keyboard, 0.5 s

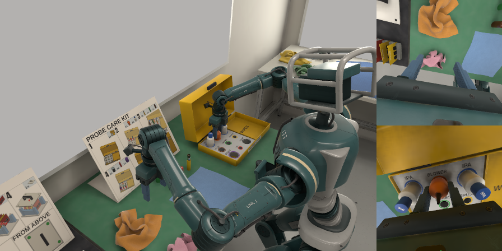R 150 894 1254, 0 100 1, 57 -1 82, 39. L -104 705 685, -1 100 0, 59 1 81, 69. Base. Camera 1753, 0 56 83, 100 0 0

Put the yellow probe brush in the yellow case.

R> r1 z15
